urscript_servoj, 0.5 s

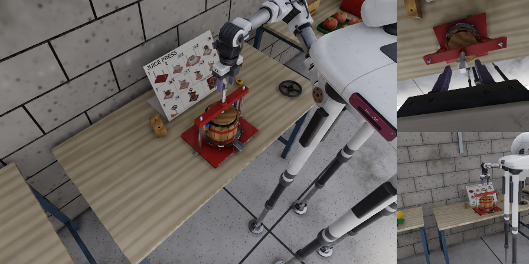R joints 6 113 -71 117 -61 95 -84, 442 332 1058, 0 0 -100, 35 -94 0, 54. Torso joints 602. Base. Camera -228 721 1806, 54 -22 -81, -38 -93 0
servoj([0.1084, 1.9638, -1.2391, 2.0417, -1.0716, 1.6652, -1.4723])
rq_move(129)
set_torso([0.602])
set_base([0.000, 0.000, 0.0000])

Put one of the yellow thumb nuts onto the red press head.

servoj([0.1245, 1.9983, -1.1757, 1.9880, -1.0230, 1.7294, -1.5034])
